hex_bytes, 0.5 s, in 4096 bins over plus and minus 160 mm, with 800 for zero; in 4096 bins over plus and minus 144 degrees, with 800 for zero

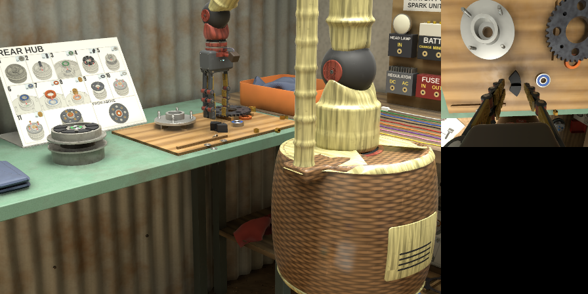R -15 395 1786, 0 100 -1, 75 1 66, 47. Base. Camera 1306, 0 27 96, 100 1 0

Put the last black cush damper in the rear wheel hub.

7F780582B804802800A54800800800
